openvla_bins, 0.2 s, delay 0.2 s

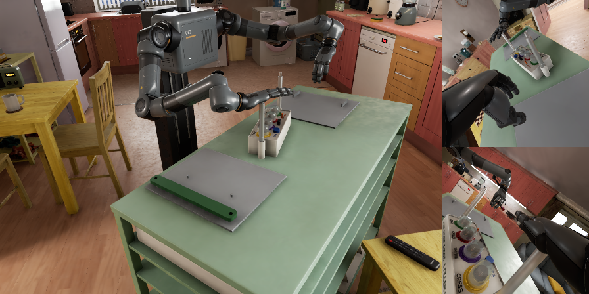R 177 -126 1173, 58 57 59, 70 -72 1, 26, tips 58 103 74, 33 140 101, 6 153 101, -22 144 97. L 441 -311 1437, 5 87 49, 49 -45 75, 43, tips 16 -17 124, 26 -76 125, 6 -76 124, -13 -40 66. Base. Camera 1512, -5 -87 -49

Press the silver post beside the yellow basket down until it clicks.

123 109 113 126 126 128 70 128 128 128 128 128 128 128 128 128 128 128 128 128 128 128 128 128 128 115 128 128 128 128 128 128 128 128 128 128 128 128 128 128 128
